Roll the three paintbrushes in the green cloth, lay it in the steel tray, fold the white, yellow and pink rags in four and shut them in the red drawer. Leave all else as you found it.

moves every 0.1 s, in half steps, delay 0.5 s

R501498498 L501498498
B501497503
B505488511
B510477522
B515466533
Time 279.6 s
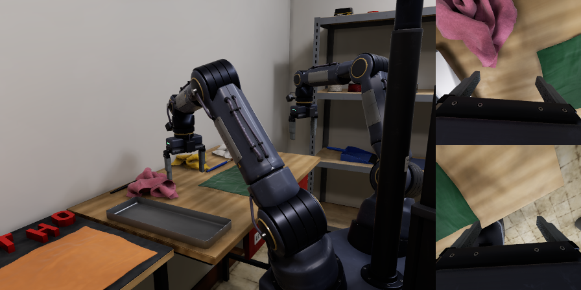C514 R583578575500600500584500555110e614511503 L469592507500600500584500555110e496514436

B519458541
B523450550
B525445554
B527442557
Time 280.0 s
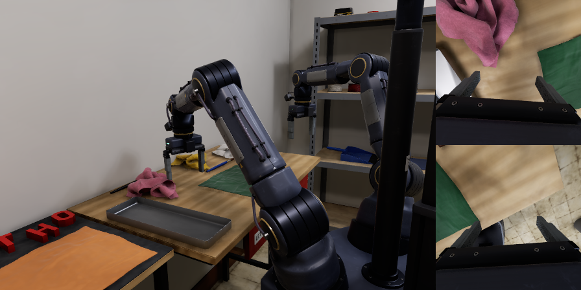C514 R582577577500600500582500557110e614511505 L469592507500600500582500557110e497514437

B527443557
B526444556
B524448552
B521454545
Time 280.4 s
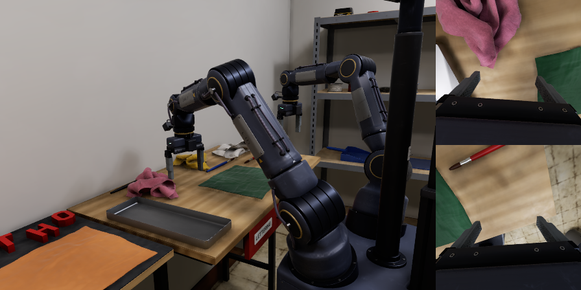C514 R571578594500600500574500567110e613511524 L469592510500600500574500567110e505514443

B516465535
B511474526
B506485515
hold
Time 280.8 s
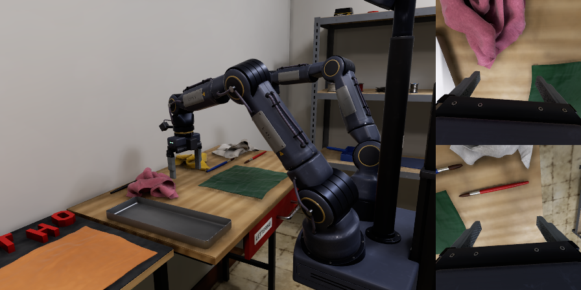C514 R555578613500600500562500579110e608511552 L468592513500600500562500579110e516514453

hold
hold
hold
hold
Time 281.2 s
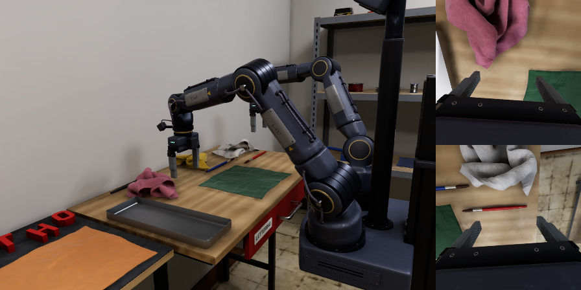C514 R544578623500600500554500584110e602511569 L468592515500600500554500584110e522514460

hold
hold
R501502494500486500495 L490490500501512504492
R500508493500474500489 L478484504500526507484
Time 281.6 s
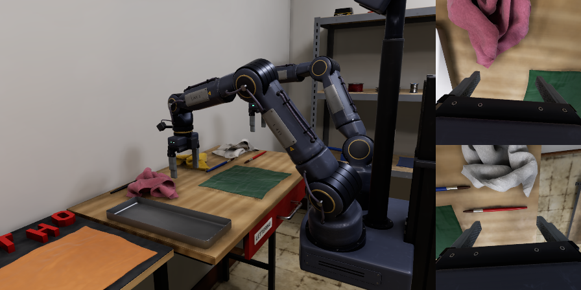C514 R544578623500600500553500585110e602511570 L468592514500600500553500585110e522514461

R500510493500468500500 L474482504500532507500
R500508493500468500492 L475484506501532509476
R500508493500468500500 L475484506501530509500
R500508493501470502494 L472486506501530509492
R500510493501470502500 L472490506501530509500
